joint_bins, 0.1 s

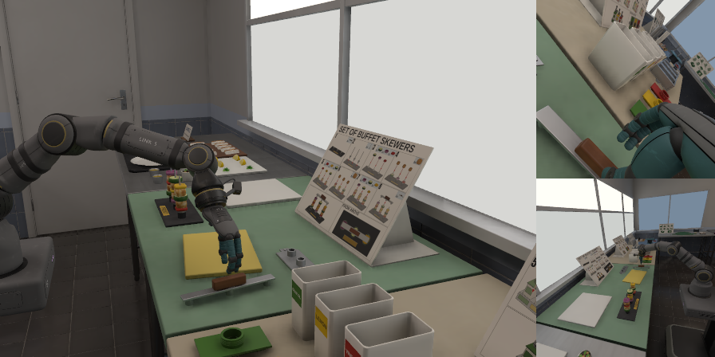R joints 17 46 -18 61 -22 54 65, 549 -334 69, 0 0 -100, 14 -99 0, 32, tips 13 17 104, 18 61 105, 3 62 105. Torso joints 487. Base. Camera 337 -1194 473, 32 91 -25, 94 -33 -1

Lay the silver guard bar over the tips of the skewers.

128 130 127 131 128 124 130 101 128 128 128 128 128 128 128 128 128 128 128 128 128
